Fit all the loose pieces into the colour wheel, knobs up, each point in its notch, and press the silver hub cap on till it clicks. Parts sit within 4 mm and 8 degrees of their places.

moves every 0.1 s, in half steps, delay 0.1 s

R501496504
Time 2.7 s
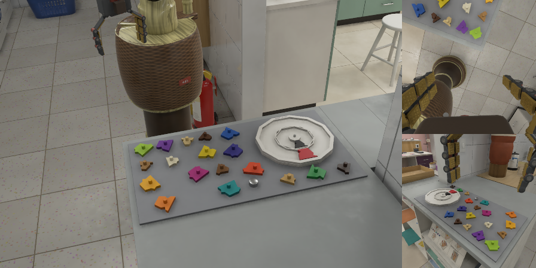C537 R428648564500600500418500442132e442529655

B502501500
B507502500
B514505500
B522508500
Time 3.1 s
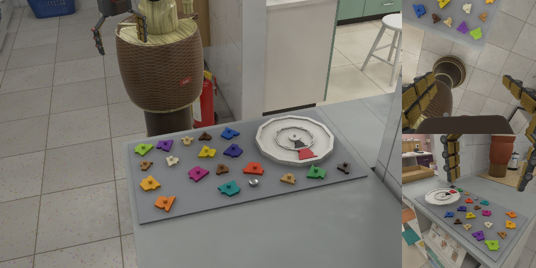C537 R429648564500600500418500442132e443529654

B528510500
B533511500
B537513500
B541514500
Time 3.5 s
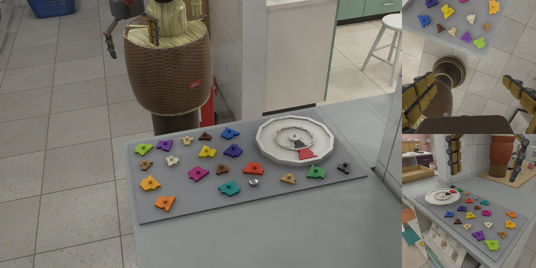C537 R441648555500600500418500442132e453529647

B542514500
B542514500
B541514500
B539514500
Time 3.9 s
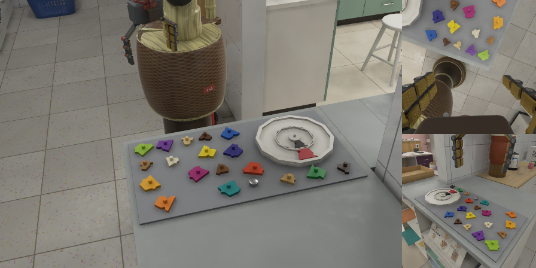C537 R456648544500600501418500442132e467529636

B535513500
B531511500
B525508500
B518506500
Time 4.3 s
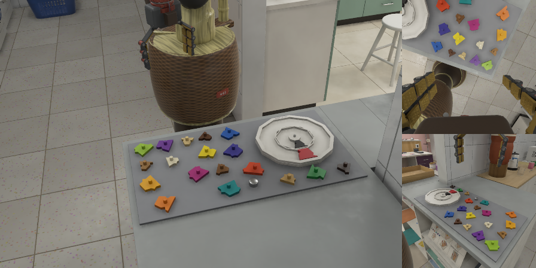C537 R469648536500600501418500442132e481529627

B510503500
hold
hold
hold
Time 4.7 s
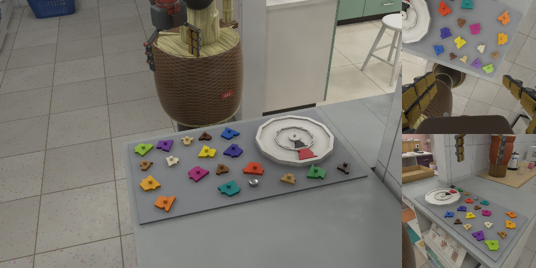C537 R471648534500600501418500442132e485529624

hold
hold
hold
hold
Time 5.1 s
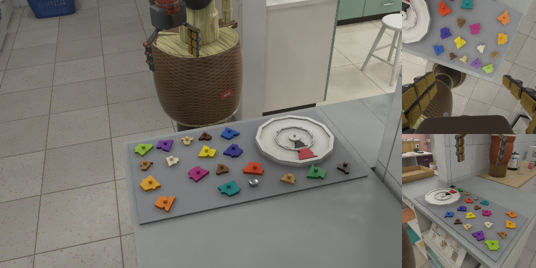C537 R471648533500600501418500442132e485529624

hold
hold
hold
R504496501500500500460
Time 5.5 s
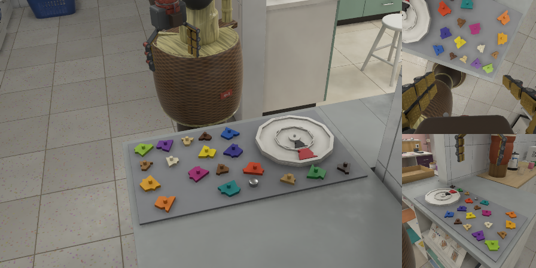C537 R471648534500600500418500442132e485529624

R510498499500500500460
R523498491500500500460
R538500481500498500500
R559508468
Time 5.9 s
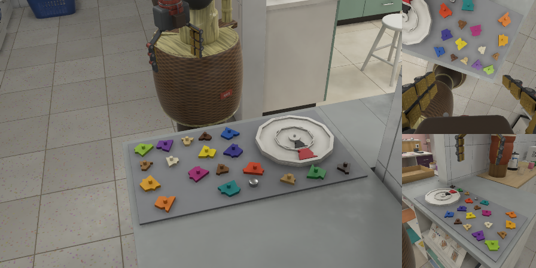C537 R475648532500600501418500442129e485529623

R575520458498496500460
R587536453498496498460
R591548452498496498460
R587564455500496498460
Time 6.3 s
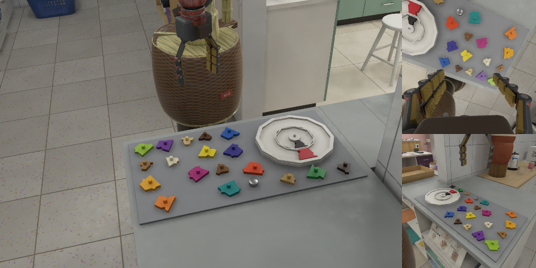C537 R491654522499600501420500440097e489532614

R581574456498496498460
R573584458498496498460
R570588463498498498460
R564594468498498498460
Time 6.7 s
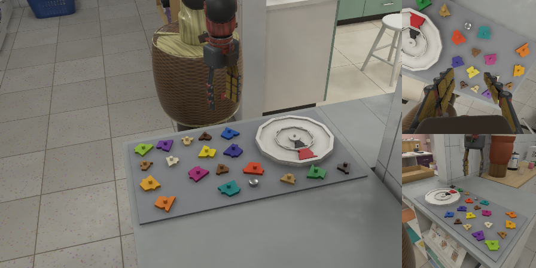C537 R508671512499600501421500438060e495540598

R560596468498498498467
R557600471498498498500
R553600471496498499500
R547596476
